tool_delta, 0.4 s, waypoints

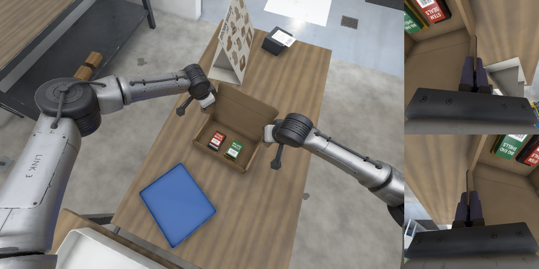R 252 624 245, 2 96 27, -100 0 5, 2. L 19 624 389, 23 96 14, -49 -1 87, 2. Base. Head 3 68. Camera 1618, 0 93 38, 100 0 0

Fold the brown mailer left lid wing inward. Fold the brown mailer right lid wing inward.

R507525504516488549498 L507476504484489450498 B500500500
